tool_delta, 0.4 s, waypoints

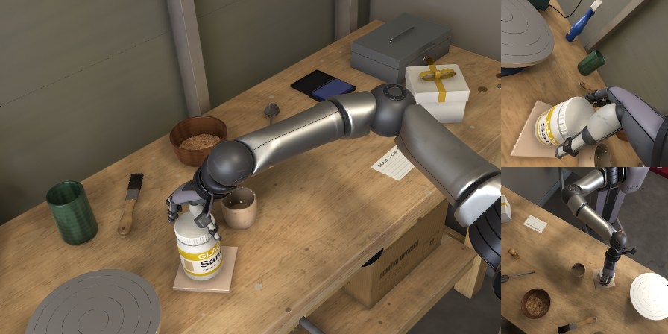R -167 720 707, 0 100 0, -84 0 54, 81, tips 13 -13 102, 17 88 105, 3 90 105, -11 91 102. Camera 1724, -6 64 77, 100 9 0

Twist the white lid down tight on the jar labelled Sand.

R499498499499500437496t500505502i500492501m500492500r500494500
